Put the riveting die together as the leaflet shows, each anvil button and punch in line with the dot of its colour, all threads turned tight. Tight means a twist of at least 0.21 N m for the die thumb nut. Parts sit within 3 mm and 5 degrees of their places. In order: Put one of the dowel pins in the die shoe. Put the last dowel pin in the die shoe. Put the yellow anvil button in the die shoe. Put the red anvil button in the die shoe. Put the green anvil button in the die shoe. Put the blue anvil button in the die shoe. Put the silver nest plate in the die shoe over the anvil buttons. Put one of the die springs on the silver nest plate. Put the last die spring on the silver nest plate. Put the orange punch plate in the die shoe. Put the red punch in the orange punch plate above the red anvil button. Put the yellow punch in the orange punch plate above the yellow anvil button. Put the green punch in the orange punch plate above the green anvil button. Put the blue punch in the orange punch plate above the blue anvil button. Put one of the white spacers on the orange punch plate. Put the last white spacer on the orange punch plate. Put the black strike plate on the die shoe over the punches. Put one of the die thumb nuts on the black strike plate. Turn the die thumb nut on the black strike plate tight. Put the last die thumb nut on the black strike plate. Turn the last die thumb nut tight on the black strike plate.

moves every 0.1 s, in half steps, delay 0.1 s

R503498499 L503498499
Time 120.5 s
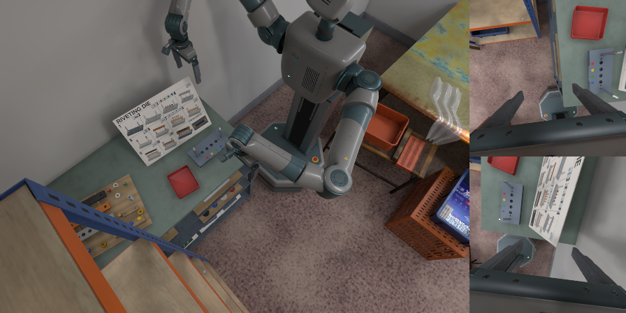C565 R438737471500600500430500571128e468630541 L500759360500600500429500571128e576706325

hold
B500501498
R504498501 B499502496
B499503494
L504498501 B499503493
B499504491
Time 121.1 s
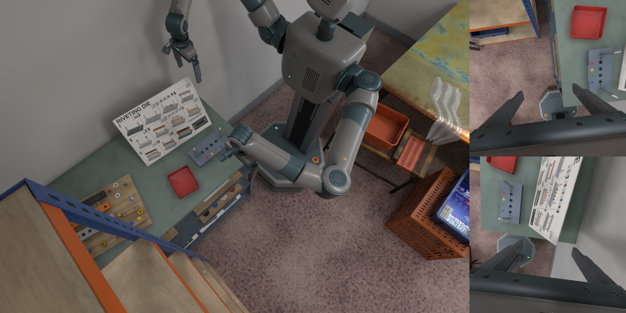C565 R439737473500600500430500572128e469630542 L499759361500600500430500572128e575705325

B498505490
B498505488
B497506486
B497507485
B497507484
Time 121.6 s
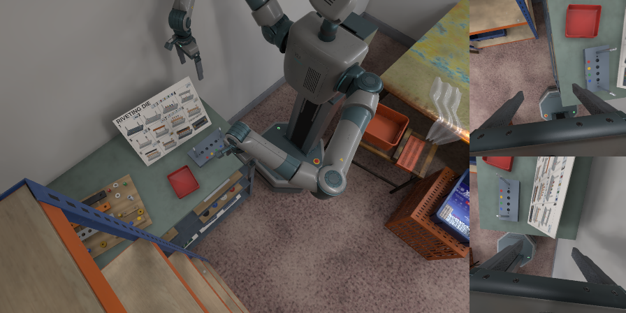C565 R441737478500600500434500575128e474630546 L497759364500600500433500575128e572705325

B498507484
B497508483
B497508482
B497508481
B497508482
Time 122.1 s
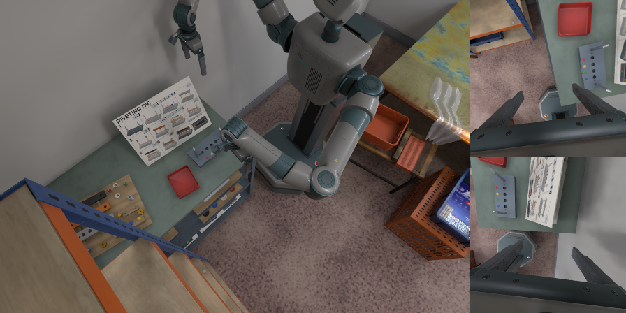C565 R445737485500600500438500579128e483630551 L494759368500600500438500579128e566706324

B497508482
B497508482
B497508482
B497508483
B497507484
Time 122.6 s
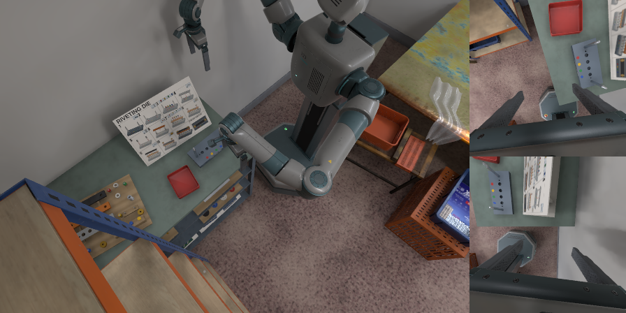C565 R450737493500600500444500583128e492630556 L491759373500600500443500582128e560706324

B498507485
B498506486
B498506487
B498505489
B498504490
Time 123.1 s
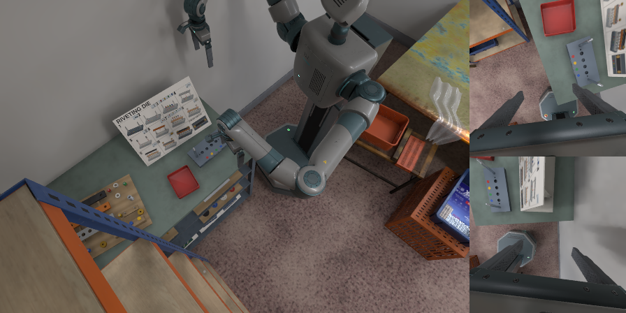C565 R454737499500600500448500585128e499630560 L489759376500600500448500585128e556706325

B499503492
B499503494
B499502496
hold
hold
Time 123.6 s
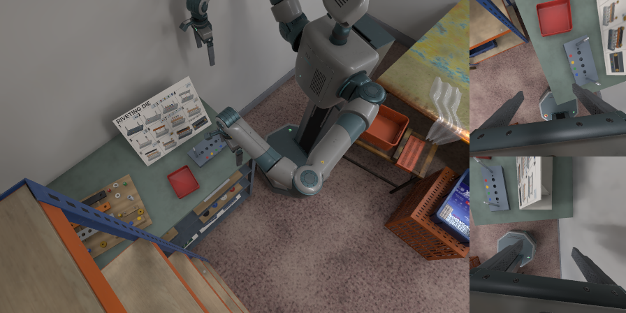C565 R457737501500600500450500587128e503630561 L488759378500600500450500586128e553706325

hold
hold
hold
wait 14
B501503498
B506512492
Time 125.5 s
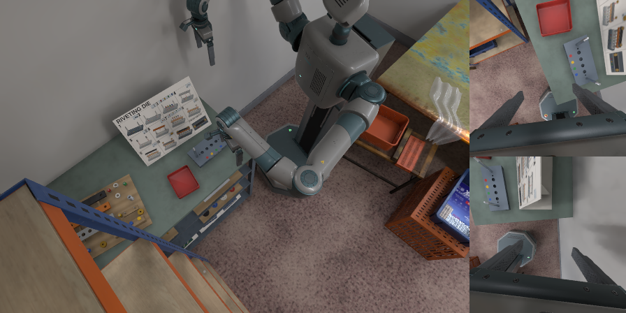C565 R457737502500600500450500587128e504630561 L488759378500600500450500586128e553706325

B513526482
B520540473
B524548467
B525551465
B524549466
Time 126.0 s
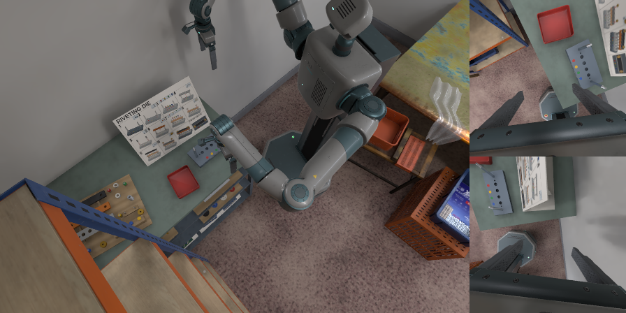C565 R461737494500600500457500590128e511630551 L482759368500600500457500590128e545706312

B520541471
B514529479
B507514490
B502504495
B499501493
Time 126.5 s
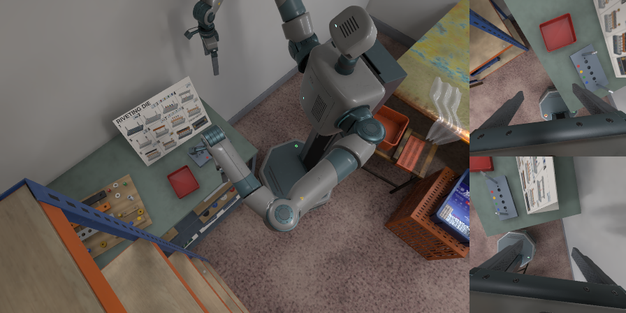C565 R464737487500600500464500593128e520630540 L476759360500600500464500593128e532705298

B497504487
B497507480
B496509474
B496511467
B494513462
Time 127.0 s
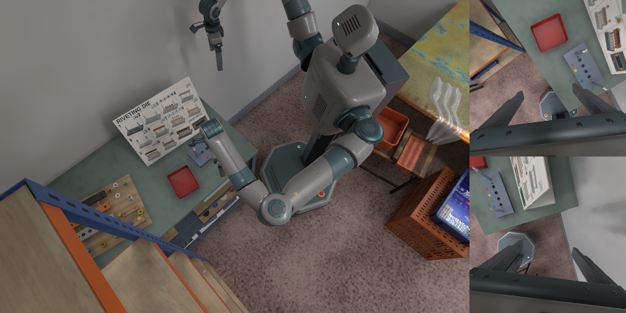C565 R471737495500600500471500596128e528630543 L474759368500600500470500595128e526705301

B494515455
B493516450
B493518444
B492520440
B491522435
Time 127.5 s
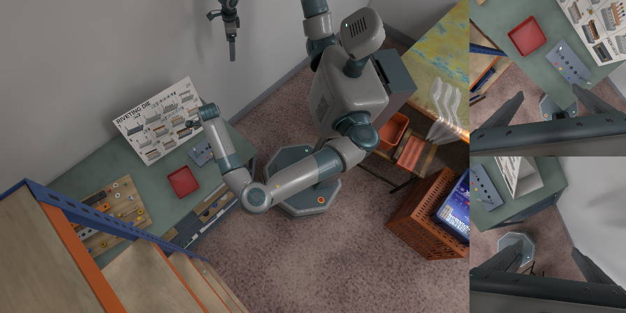C565 R490737512500600500488500599128e553630548 L471759386500600500488500599128e511705310

B491523431
B491524427
B490526423
B490527420
B490528417
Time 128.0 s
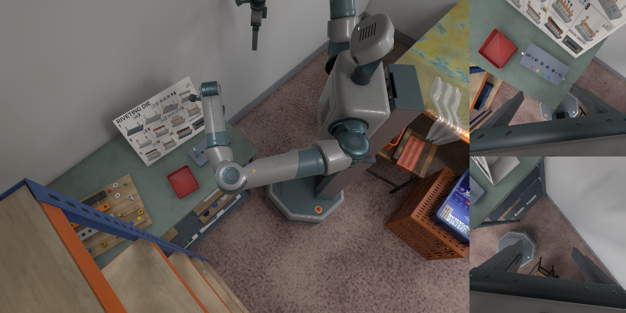C565 R527737530500600500517500599128e601630546 L472759415500600500516500599128e488706332

B490528415
B489529413
B489529412
B489530411
B489530410
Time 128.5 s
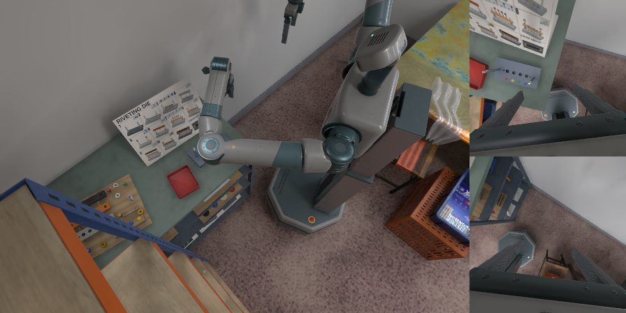C565 R571737537500600500546500589128e646630530 L483759445500600500546500589128e473706361

B489530410
B489530411
B489529412
B489529414
B490528416
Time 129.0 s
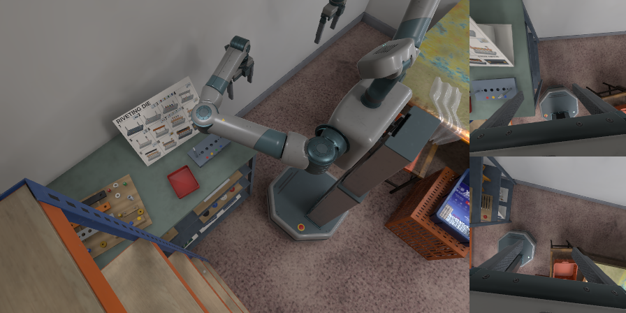C565 R611737531500600500570500572128e678630506 L501759468500600500570500572128e467706388

B490528418
B490526420
B490525423
B491524427
B491523432
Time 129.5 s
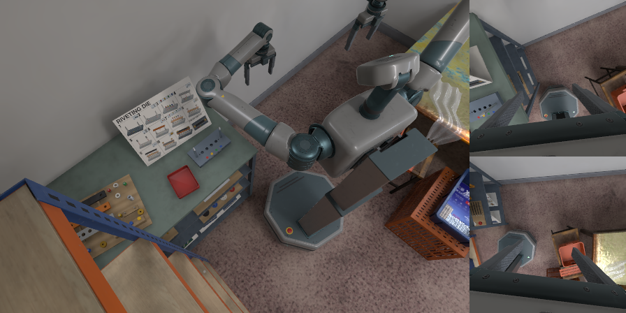C565 R652737512500600500589500546128e710630463 L527759486500600500588500547128e471706424

B491521436
B492520440
B493518445
B494516451
B494514457
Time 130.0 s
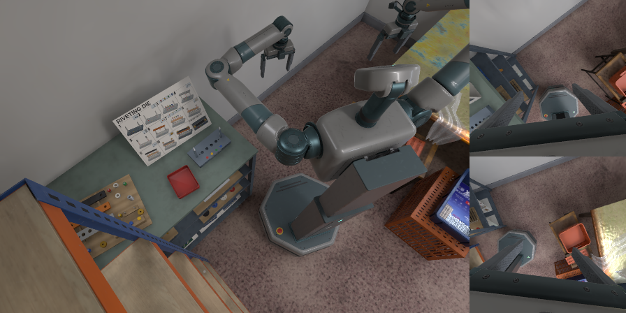C565 R673737495500600500596500528128e719630438 L546759493500600500596500529128e478706441

B495513462
B495511468
B496508474
B497506481
B498504487
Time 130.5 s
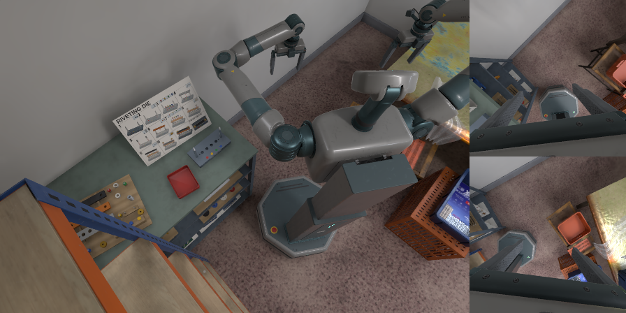C565 R684737482500600500599500517128e724630418 L557759495500600500599500517128e484706453

hold
hold
hold
hold
hold
E503500
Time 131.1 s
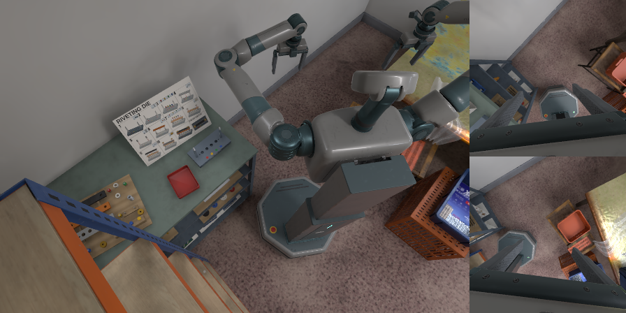C565 R685737480500600500599500515128e724630415 L559759495500600500599500515128e486706455

E517500
E541499
E572498
E603497
E630496
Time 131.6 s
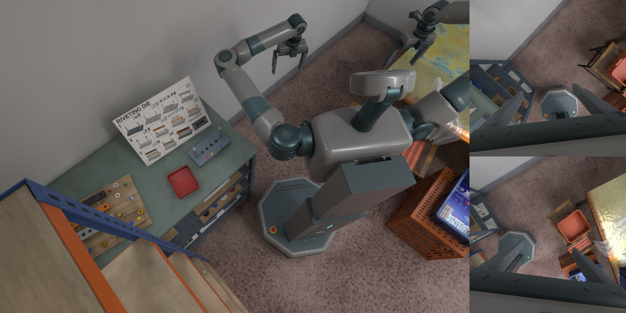C565 R685737480500600500599500515128e724630415 L559759495500600500599500515128e486706455

E650496
E663496
E668496
E665496
E653496
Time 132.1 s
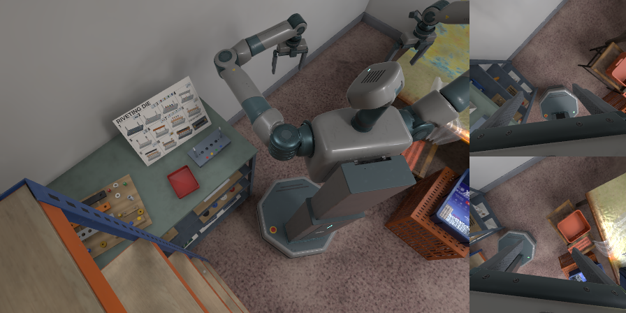C565 R685737480500600500599500515128e724630415 L559759495500600500599500515128e486706455

E634496
E607497
E576498
hold
hold
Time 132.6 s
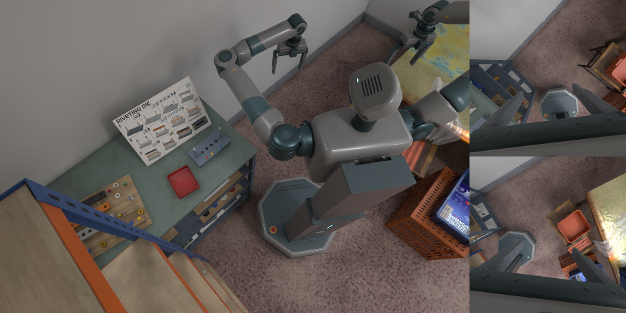C565 R685737480500600500599500515128e724630415 L559759495500600500599500515128e486706455

hold
hold
hold
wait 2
L488482489500498500500
L473468479500494500500
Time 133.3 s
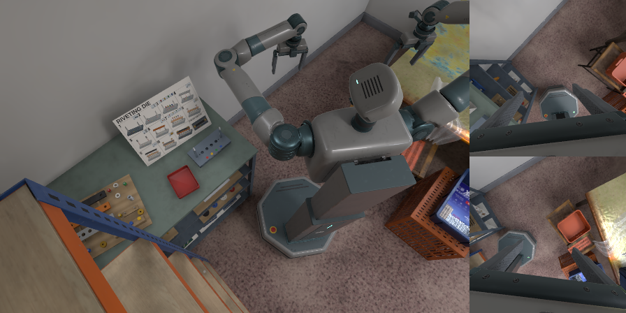C565 R685737480500600500599500515128e724630415 L559759495500600500599500516128e486705454

L444456460502486500500e445460466
L419456440502478500500e418448444
L393462425502474500500
L382472415502470500500
L376484412502470500500
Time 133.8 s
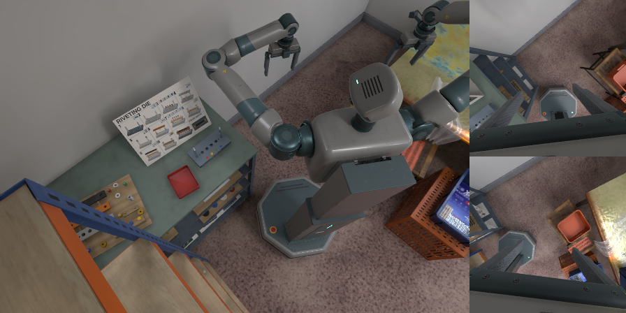C565 R685737480500600500599500515128e724630415 L543751484500600502596500529128e470698443

L376490412502468500500
L374492412500468502500
L374492412500468502500
L372492412500468502500e410500372
L372492412500468502500e416498364
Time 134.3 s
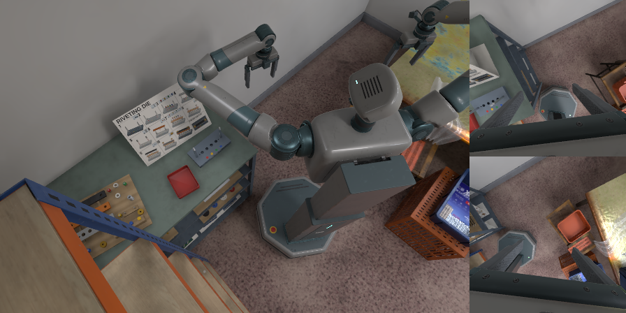C565 R685737480500600500599500515128e724630415 L518750467499600503587499550128e449698420

L372492414502468502500
L374492414502468502500
L374494416500468502500
L374494416500468502500
L374494416500468502500
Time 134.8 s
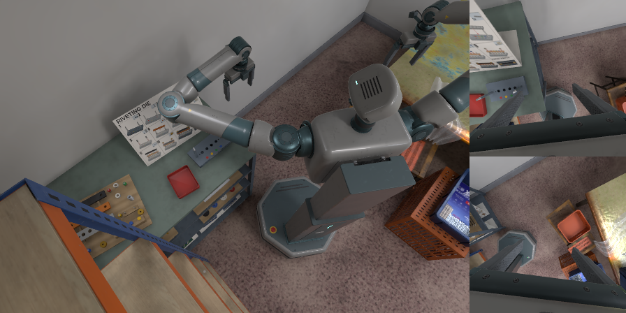C565 R685737480500600500599500515128e724630415 L492748451497600504574499568128e435699390

L374492414500468504500
L374492414502468504500
L374492414502468504500
L376492414502468504500
L376492412500468504500
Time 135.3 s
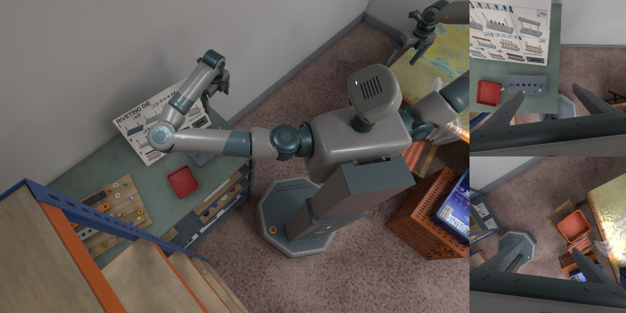C565 R685737480500600500599500515128e724630415 L469747436495600505559499581128e431702365

L376492412500468504500
L376492412500468504500
L378492411500468504500
L378490409500468504500
L380490407500468504500
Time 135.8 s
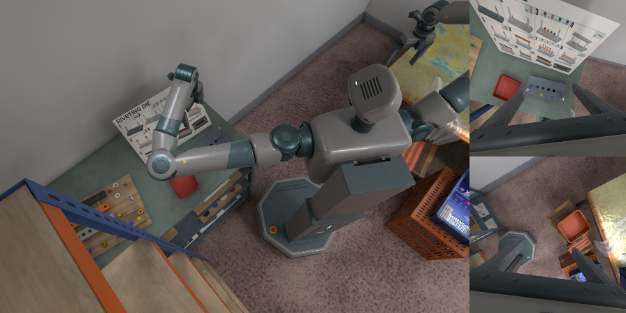C565 R685737480500600500599500515128e724630415 L441746416493600503537500593128e434704334

L382492407502468504500
L384492405502468504500e534476409
L384492403500468506500e536458413
L384490401500468506500e535446425
L386490399500468506500e533456437
